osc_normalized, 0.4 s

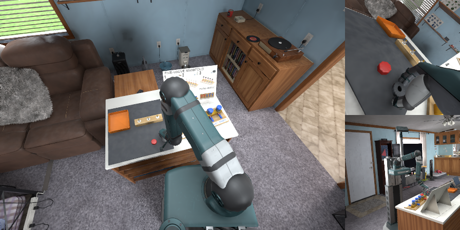R 415 230 837, 0 0 -100, 86 51 0, 40, tips 15 20 124, 24 76 126, 7 75 125. Base. Head 0 56. Camera 11 173 1744, 56 0 -83, 0 -100 0

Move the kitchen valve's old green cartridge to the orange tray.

[0.014, -0.014, 0.187, 0.000, 0.000, 0.000, 0.19, 0.000, 0.007, 0.000, 0.000, 0.000, 0.000, 0.000, -0.007, 0.000, 0.000, 0.000, 0.000, 0.000, 0.000]
